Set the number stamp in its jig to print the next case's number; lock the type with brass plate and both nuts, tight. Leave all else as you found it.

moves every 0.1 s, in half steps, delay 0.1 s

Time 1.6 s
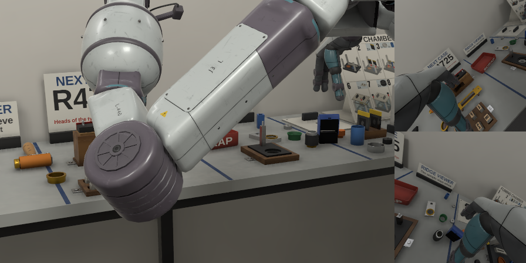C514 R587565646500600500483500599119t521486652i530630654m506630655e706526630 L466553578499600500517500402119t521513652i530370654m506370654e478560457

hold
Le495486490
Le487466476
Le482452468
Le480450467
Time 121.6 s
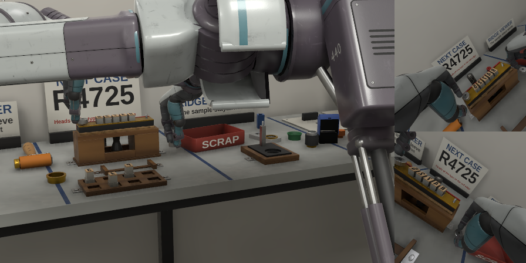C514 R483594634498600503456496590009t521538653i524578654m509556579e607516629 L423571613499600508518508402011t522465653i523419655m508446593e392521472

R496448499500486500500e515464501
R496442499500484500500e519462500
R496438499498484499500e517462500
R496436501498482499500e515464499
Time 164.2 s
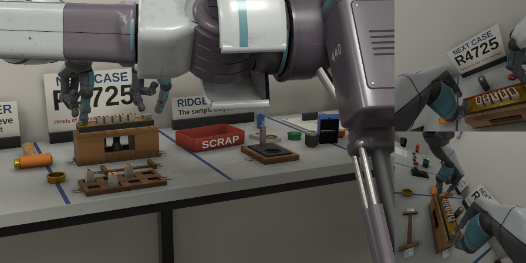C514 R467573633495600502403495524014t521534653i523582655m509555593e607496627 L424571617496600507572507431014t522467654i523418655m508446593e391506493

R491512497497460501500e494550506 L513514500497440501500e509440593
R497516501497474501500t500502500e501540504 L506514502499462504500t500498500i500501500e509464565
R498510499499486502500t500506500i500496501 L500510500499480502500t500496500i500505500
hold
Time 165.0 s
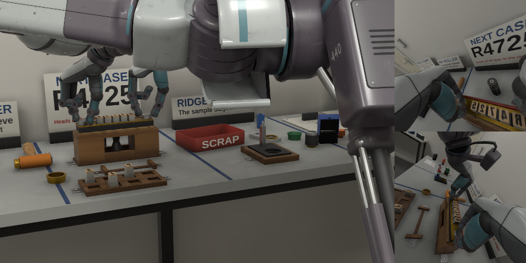C514 R465576633494600499400494502010t521536654i523577655m509555593e606504628 L426574617494600505590508457009t522465653i524424655m508446593e393497507

Rt504535487i505470488m500499496 Lt504463486i506533484
Rt505538485i506466485 Lt504465487m500500496
Rt505530488i505474488m500500496 L498506499498500499500t504474490i504524489m500500496
Rt505524490i505475488m500500496 Li504525488m500500496
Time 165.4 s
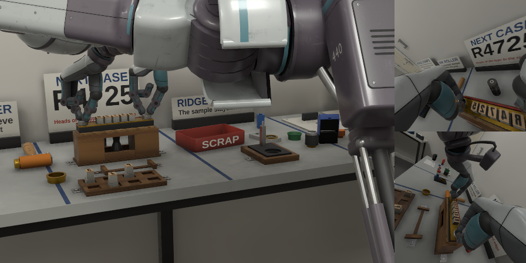C514 R465575633494600500400494502000t520548651i525569653m509554589e607504628 L426573617494600505590507457000t521453650i526431653m508446588e393497507

Rt505525489i505474488m500500496 Lt504476490m500500496
Rm500500496 Li501525488m500500496
Rt505526488i505473487m500500496
R501508498500502500500 L500508500500502500500m500500496
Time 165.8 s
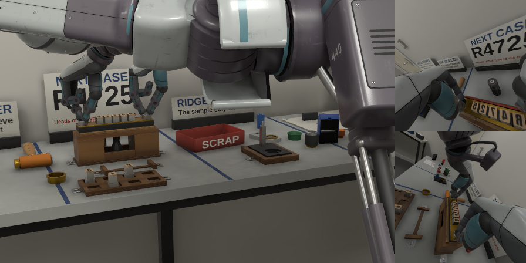C514 R465575633494600500400494502000t520548651i525569653m509554584e607504628 L426573617494600504590507457000t520453651i527432653m508446583e393497507

R501506498500520500500m500500496 L500508500500520500500
R501506498499540497500 L500506500500540500500
R499506496499552497500e493474495 L498506499500554500500i503525487m500498498
R499506496499558497500m500501498e488496498 L498506499501560498500
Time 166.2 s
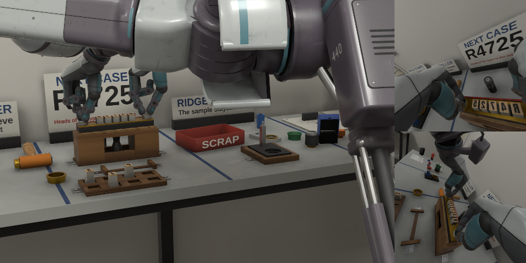C514 R465575633494600501404494527000t518548651i526569653m509554580e606498628 L426573617494600505576508436000t522453651i526432653m508446580e392502498

R501506496499560497500 L500504500501562498500
R501504496501560498500 L500504500500560500500
R501504496501542498500 L500502500502542501500
R501504498501520498500 L500502500503518499500
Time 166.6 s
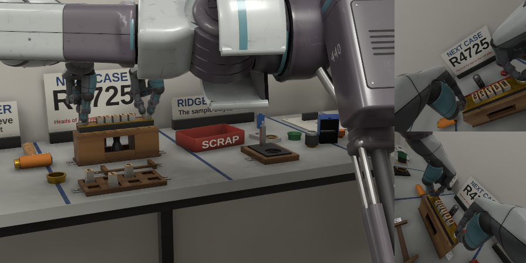C514 R465575633495600503421494562000t516549650i527569653m509555578e602497627 L426573618496600507546508411000t523453651i527432653m508444579e391512485

hold
hold
R503512499499512497500 L503510499498512499500
R504518499498526495500 L504516499496526499500
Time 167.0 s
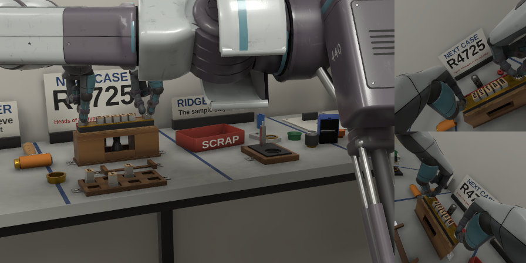C514 R465575633494600503425494566000t515549650i527568653m509555578e601497627 L426573618497600507542507409000t523453651i526431653m508444579e391513483

R506524500496544492500e460498494 L507522498496544499500
R509528499495558492500e448496490 L508526496494558498500e502518484
R511530498494566494500e441500487 L510526495494566498500e502518482
R514530497496568494500e437504486 L511528493494568498500e502514490
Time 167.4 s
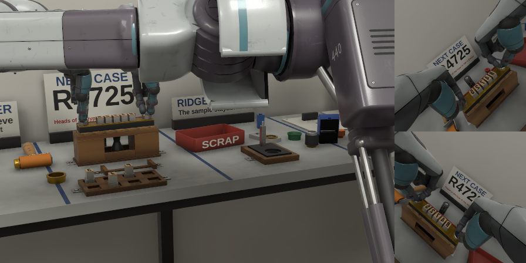C514 R465574633496600502454496589000t514549650i527569653m509555578e592495626 L426573618498600506505506400000t523452651i526431653m508444579e391516479

R515530495496564492500e435508485 L509528493494564498500
R513532494496556492500e443526488 L507528492494556498500
R513530494496536492500e462530493 L509528493494536498500
R515530495495516492500e480524497 Le500500506
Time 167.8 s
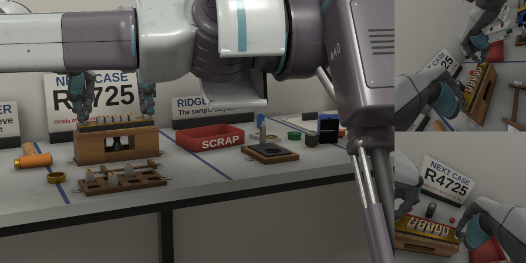C514 R465574633496600504489496599000t512550649i528568653m509555578e583497624 L426573618500600506468506405000t526452651i525430653m508444579e391515480

L512528491
hold
R513530494496502492500t512522491 L511526493t500479491
R511522493498494493500t511514495i500482491m500500503e501528504 L508518495496496499500t499486494i503518492m500500502
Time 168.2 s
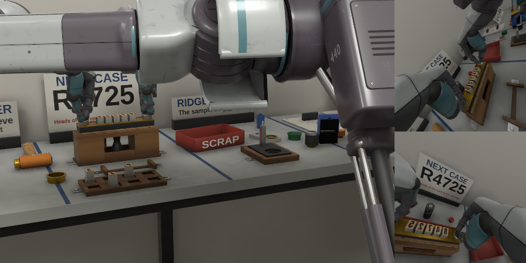C514 R465574633497600504491496599000t512551649i528568653m509555578e582498623 L426573618501600506468506406000t526452651i525430653m508444579e391516480

R506512496500486494500t510496501i498498498m500499507e510538508 L505510498499488497500t497502500i500501499m500500506e501508492
R506504496499482496500t508484504i497511502m500499513e514526507 L503502499501482498500t496513503i498489502m500503510e502506488
R501498496501478498500t508482504i497514502 L500496500501476498500t497515503i498487502m500501511
R501496498501462498500t505482503i496516502m500500507 L499494497501460498500t498516503i498485502
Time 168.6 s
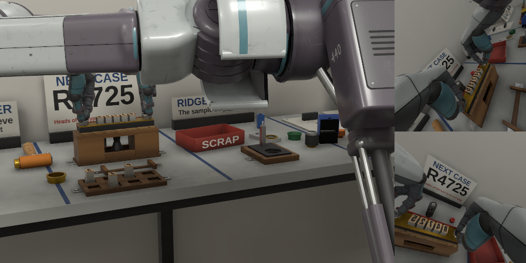C514 R466574633498600505477495597006t520539652i525576654m509554590e586502625 L426572618501600507480507402005t522460652i524422654m509447588e392518478

R497496501500444500500t502493501i497509501m500500503e555496513 L499496497500444500500t499511501i499495500
R499498502500436500500t500499500i499501500 L500498500500436500500t500502500i500499500m500500502
R503498503499430502500t499502500i500498500 L501498503500430500500t500498500
R503502503497428501500e565514513 L501500503499428502500i500501500m500500501
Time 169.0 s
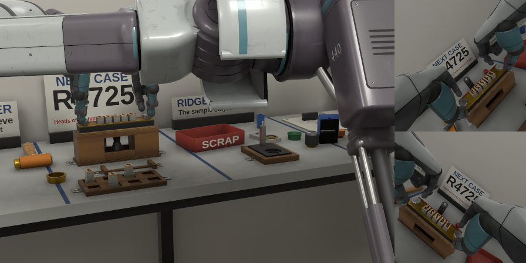C514 R465574632497600505437495577016t522532653i523584655m509554593e598502627 L426572617500600507526507404016t521468653i523417655m509446592e391516479

R501504504499428504500 L501502503499428502500i500501500
R499504504499428504500e544512507 L502506501499428502500e496446577
R499506502497432501500 L500508500499432502500
R499504504499436502500 L502508501499436502500
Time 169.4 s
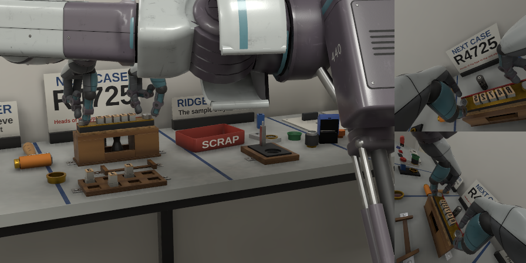C514 R465575633496600502406495535015t522533653i523583655m509554593e606504628 L426573617497600507571507430014t521466653i523417655m509446593e391506493

R499508504499440504500 L499506502499440502500
R501506504497452503500t500503500i501497500e501538503 L501506503497452503500t500496500i500502500
R499504502497476501500t500505500i501495500 L501504503497474503500t500494500i500504500
Ri501495500 Lt500499500i500504500
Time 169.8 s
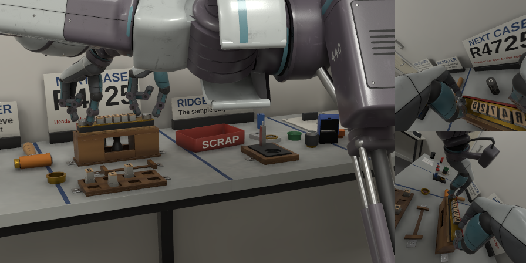C514 R465576633494600499400494503012t522535653i523581655m509554593e607511629 L426574618494600505590508457012t520465654i523419655m509446593e393498507

Rt499504500i500495500 Li501505500
Rt500499500i500495500 Li501505500
Ri500495500
Rt501507498i501495498 Lt501487497i501510497m500500499
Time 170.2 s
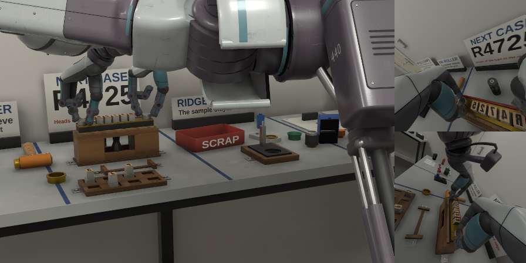C514 R465576633494600499400494503009t521536654i523577655m509554593e607511629 L426574617494600505590508457010t521465654i524423655m509446593e393497507

Rt502522494i503483494m500500497 Lt503473492i503522492m500501496
Rt504534488i505472488m500499496 Lt505462485i506532485
Rt503528491i504477491 Lt505464486m500500496
Rt503516494i503484493m500500496 Lt505472489i504523489m500500496
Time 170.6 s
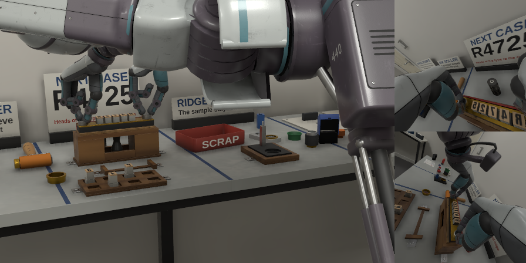C514 R465575633494600500400494503000t521547651i525569653m509553589e607511629 L426573617493600505590508457000t520453650i525431653m509446589e393497507

Rt503515494i503483493m500500496 Li505524489m500500496
Rt503516494m500500496 L499508502t504475490i504525488m500500496
Rt503517493i503482492m500500496 Lt503474489i501525488m500500496
Rt503518493i503481492
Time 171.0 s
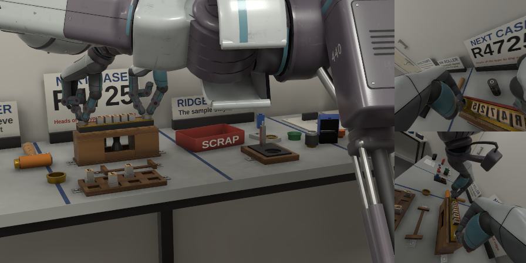C514 R465575633494600499400494503000t521547651i525569653m509554585e607511629 L426573617493600505590508457000t519453651i525432653m509446584e393497507

Li505525488m500500496
R500506500500506500500t503519492i504479491m500501498 L498508499500506500500
R502506501500520500500t503520492i504479490m500501498 L498508499498520499500
R500506500500532500500t504521492i504478490m500501498 L498506499499534497500t506474488m500499498
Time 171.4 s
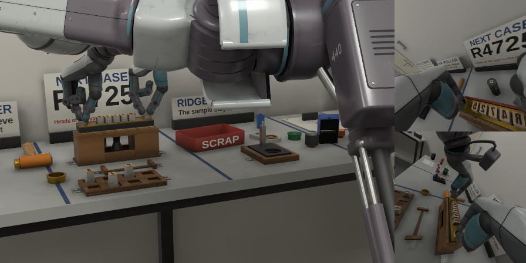C514 R465575633494600500401494509000t520548651i525569653m509555582e608509629 L426573617494600505587508451000t520453651i525432653m509446580e393498505

R500506500501540498500t504522491i504477489 L498506499501540498500
R501504503501544498500 L500506500500542500500
R501504503501544498500t507523490i504476488m500501499 L499504502500544500500
R499504496498534499500t505524489i500475487 L501504503502536501500
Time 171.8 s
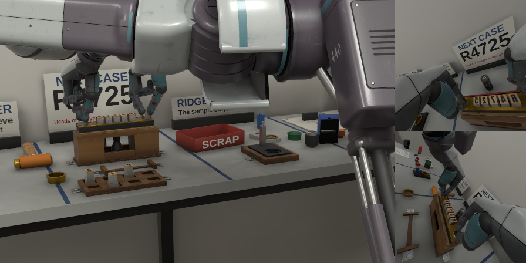C514 R465575634494600502408494539000t519548651i530568653m509555581e607503628 L425572617495600505569507428000t526452651i525431653m509445579e391505493

R499504496500518500500e488490498 L502504501503520499500
Rt509525489i502474487m500500499
L503504503
hold
